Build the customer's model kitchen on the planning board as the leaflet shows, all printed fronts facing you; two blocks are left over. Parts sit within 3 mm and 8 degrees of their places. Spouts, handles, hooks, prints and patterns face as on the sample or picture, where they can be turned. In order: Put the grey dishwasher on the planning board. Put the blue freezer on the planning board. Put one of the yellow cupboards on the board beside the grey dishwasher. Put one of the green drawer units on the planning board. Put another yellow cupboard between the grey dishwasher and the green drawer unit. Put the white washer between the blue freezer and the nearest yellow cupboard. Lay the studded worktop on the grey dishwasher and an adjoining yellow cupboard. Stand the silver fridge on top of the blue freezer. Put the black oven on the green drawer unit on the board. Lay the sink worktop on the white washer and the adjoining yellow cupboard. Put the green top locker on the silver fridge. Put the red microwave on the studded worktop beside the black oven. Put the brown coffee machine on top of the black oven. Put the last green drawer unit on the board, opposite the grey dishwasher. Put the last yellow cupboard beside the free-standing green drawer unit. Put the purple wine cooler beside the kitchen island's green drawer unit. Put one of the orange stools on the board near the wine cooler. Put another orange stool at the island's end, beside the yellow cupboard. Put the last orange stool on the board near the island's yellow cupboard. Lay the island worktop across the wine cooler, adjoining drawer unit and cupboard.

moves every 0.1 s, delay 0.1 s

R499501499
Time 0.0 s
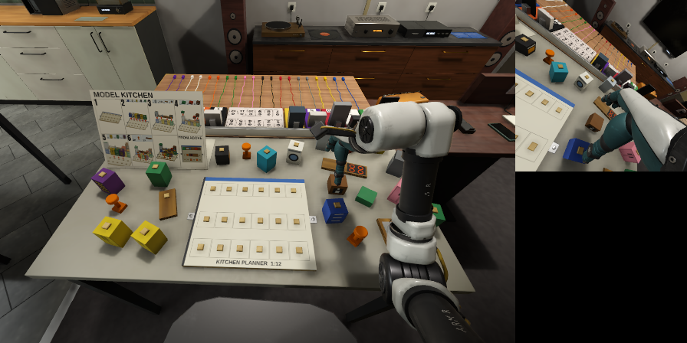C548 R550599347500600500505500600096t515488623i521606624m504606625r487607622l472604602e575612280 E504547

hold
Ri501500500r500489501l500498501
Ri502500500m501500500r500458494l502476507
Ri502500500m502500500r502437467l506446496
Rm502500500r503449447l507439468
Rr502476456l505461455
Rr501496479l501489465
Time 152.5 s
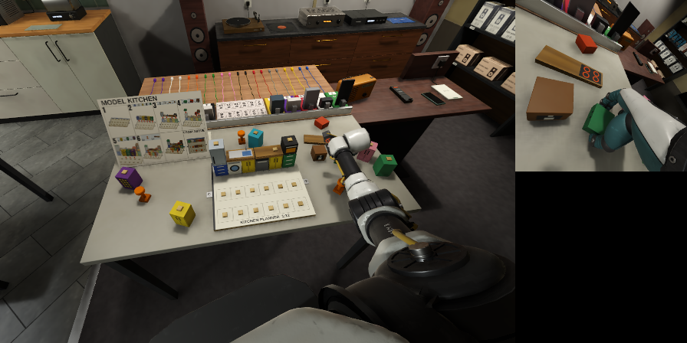C550 R589667411500600500541500591048t515517624i524579625m507580625r490540564l479539558e566607310 E476550

Rt502532491i498482497m499483496r500500497l501501497
Rm499482495r500500497
Ri498481497r500500497l500500498
Rr500500497l500500498
hold
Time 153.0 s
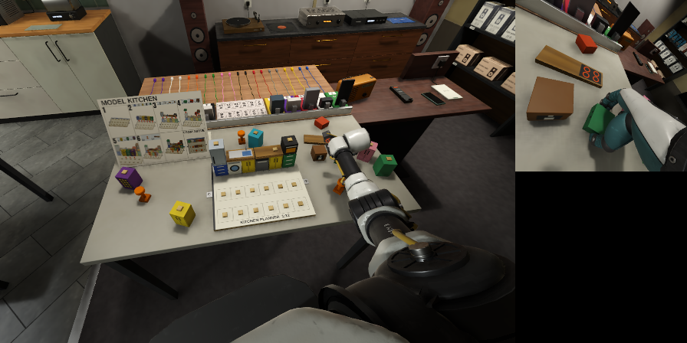C550 R589667411500600500541500591047t515517624i523579625m506579625r490540560l479540555e566607310 E476550

Rt503533491i499482497m500483496r500501497l500501498
R499496500
R497490499500499500500
R491479498500497500500r500501499l500501498
R482467497500494500500
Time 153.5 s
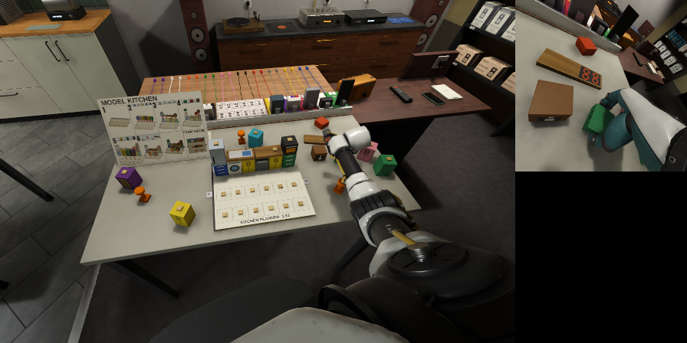C550 R589664411500600500540500592047t515517624i524578626m507579625r490541557l478541552e567607309 E476550

R472458497500491500500
R464457495500488500500r499501499
R459460494500486500500
R456461494500484500500
R455461494499484500500
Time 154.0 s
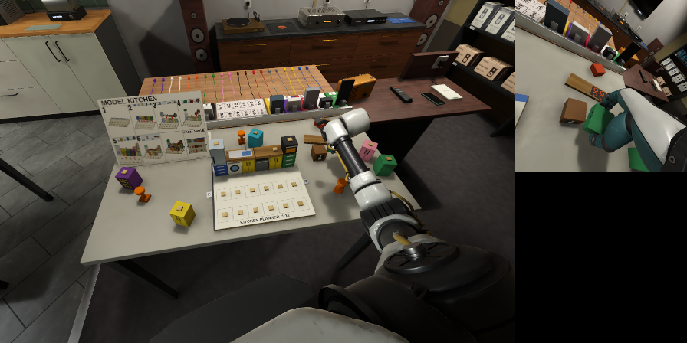C550 R571642409501600501520499598047t515517624i524578626m507579625r490542556l478542551e573608305 E476550

R455462495499484500500
R454462495499484501500
R453462494500484501500
R452466493500483501500
R449473493500482500500
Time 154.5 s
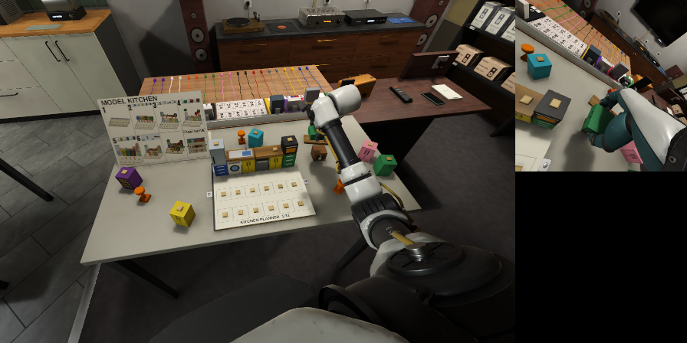C550 R550625406500600500495500600047t515517624i524578626m507579625r490542556l478542551e568608308 E476550

R446483493500482500500
R442492493500480500500
R441498493499480500500
R441500493499480500500
R441500492500480501500
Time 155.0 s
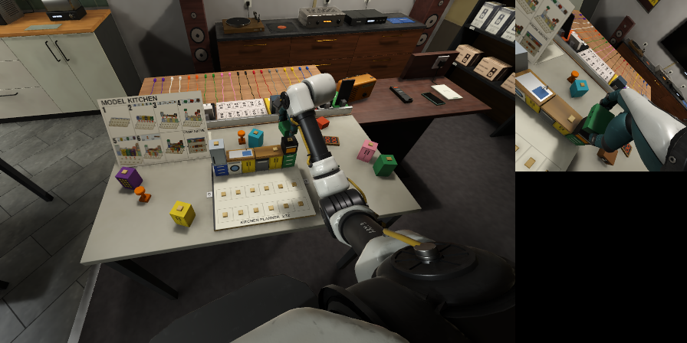C550 R520619401501600500459501591047t515517624i524578626m507579625r490542556l478542551e546610313 E476550

R441501492500479501500
R442500492500479500500
R441500492500479500500
R441500491500480500500
R443500491500480501500
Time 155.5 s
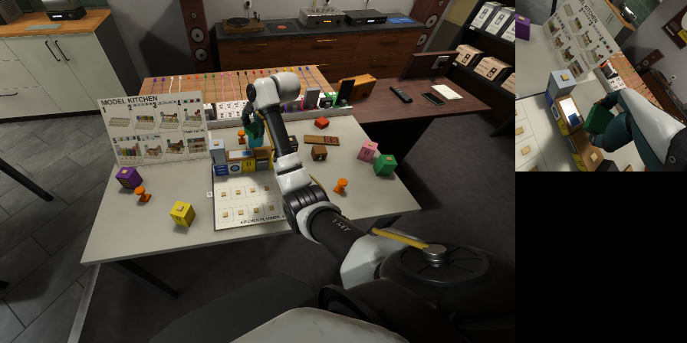C550 R493619398500600500431501573047t515517624i524578626m507579625r490542556l478542551e529608313 E476550

R442500492501480501500
R443500492501480500500
R445500492500481500500
R451500492500483500500
R463500494500487501500
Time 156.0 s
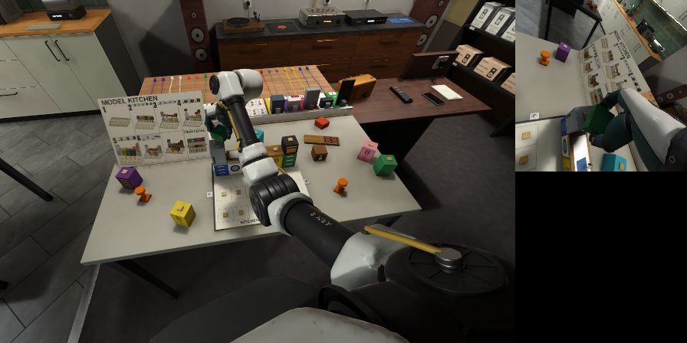C550 R463619393501600500409501542047t515517624i524578626m507579625r490542556l478542551e508597315 E476550

R475500495501491501500
R487500497
R494500497500498500500
hold
R499500499500500500500
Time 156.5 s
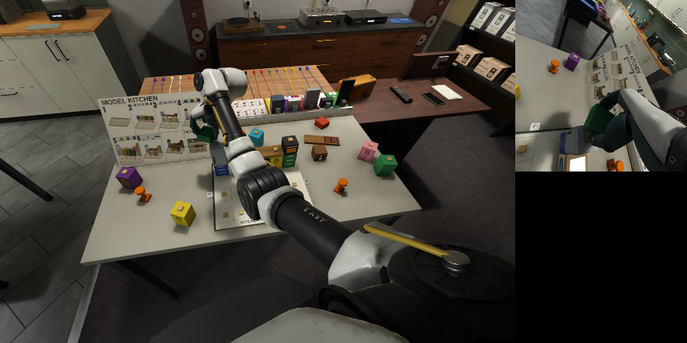C550 R456619392500600500406500534047t515517624i524578626m507579625r490542556l478542551e504594315 E476550

hold
R500500499
B499497503
B498491507
B497484513
B496478519
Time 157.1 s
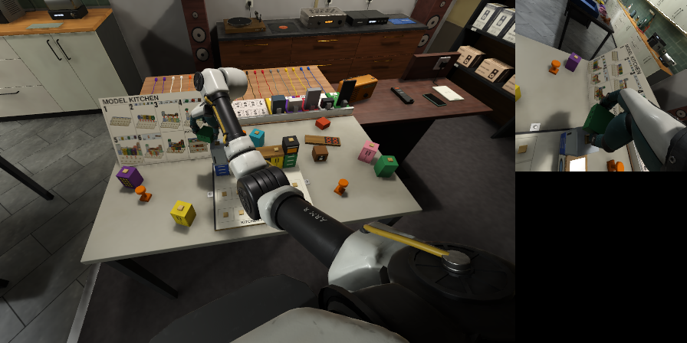C550 R456619392500600500406500534047t515517624i524578626m507579625r490542556l478542551e505594315 E476550

B495472524
B494467529
B493463533
B492458536
B491454539
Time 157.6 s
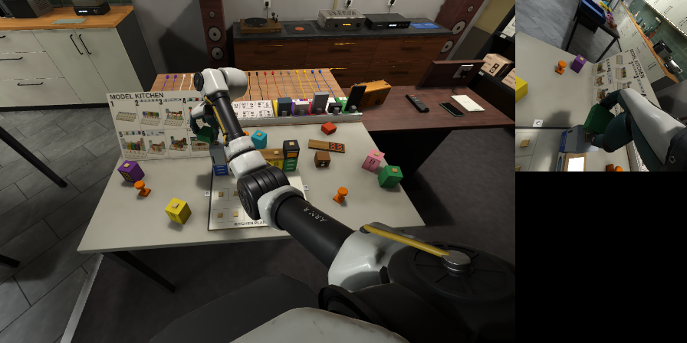C550 R456619392500600500406500534047t515517624i524578626m507579625r490542556l478542551e506594316 E476550

B491452542
B491450544
B491448545
B491448545
B492449544
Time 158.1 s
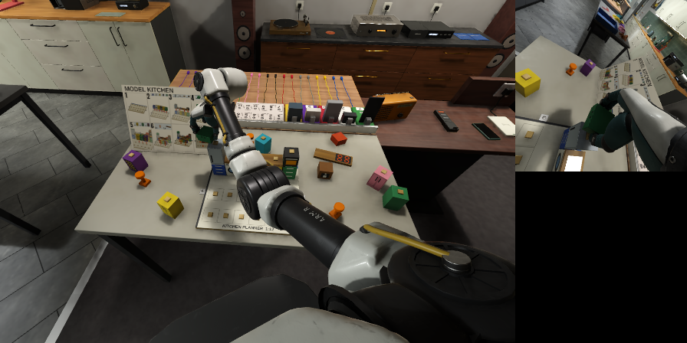C550 R456619392500600500406500534047t515517624i524578626m507579625r490542556l478542551e504594316 E476550

B492450544
B492452542
B491454540
B492457536
B493462533
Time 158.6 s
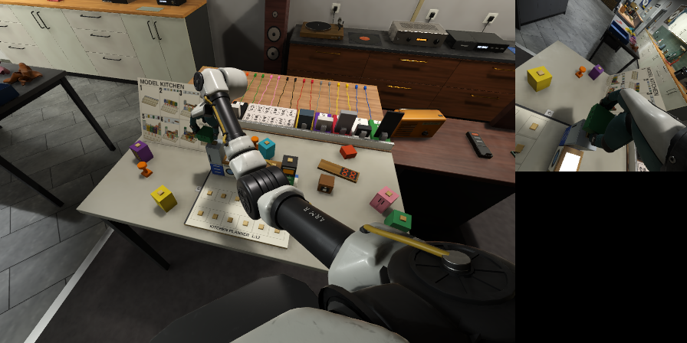C550 R456619392500600500406500534047t515517624i524578626m507579625r490542556l478542551e505594316 E476550

B494467529
B495473524
B496478519
B497484514
B498490508
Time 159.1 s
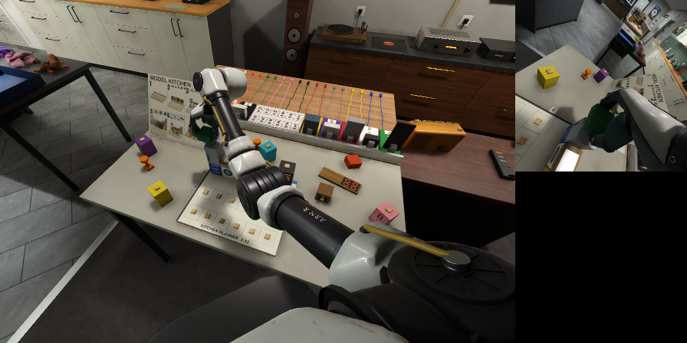C550 R455619392500600500406500534047t515517624i524578626m507579625r490542556l478542551e504594315 E476550

hold
hold
hold
R505501499
R511502499
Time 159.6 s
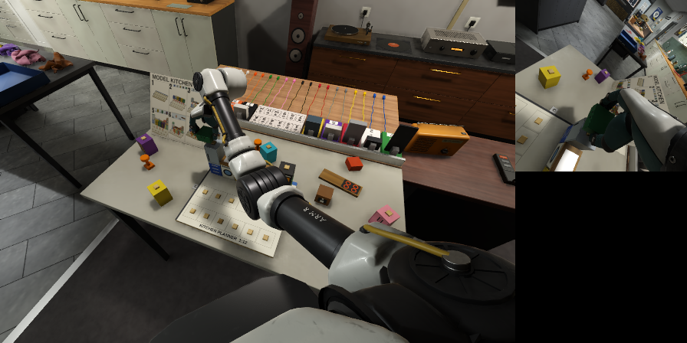C550 R456619392500600500406500534047t515517624i524578626m507579625r490542556l478542551e504594315 E476550

R511503499501501500500
R507505498
R502509499
R500514499
R499514499
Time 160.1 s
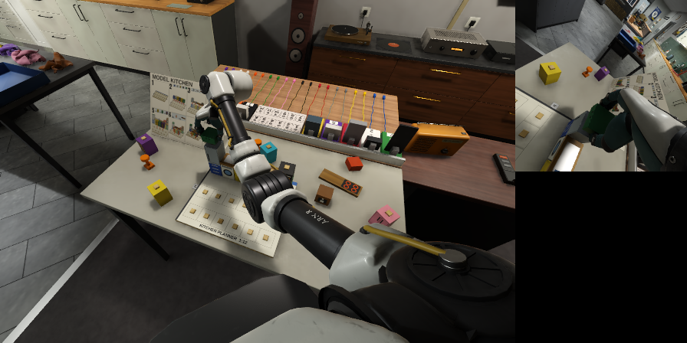C550 R459621392500600501406500535047t515517624i524578626m507579625r490542556l478542551e506596315 E476550

R500510499
R500507498
R500506498
R499504499
hold
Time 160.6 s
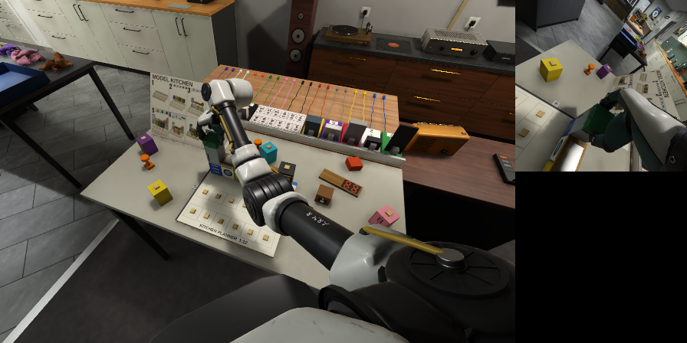C550 R460626392500600501406500535047t515517624i524578626m507579625r490542556l478542551e507598314 E476550

hold
R499502499t503525494i499487498m499487497r500501500
R499501499t501509499i500496500m500496499
Rt500499500i500501500m500501500r500499500
R500499498t499497500i500503500m500503500r500499500
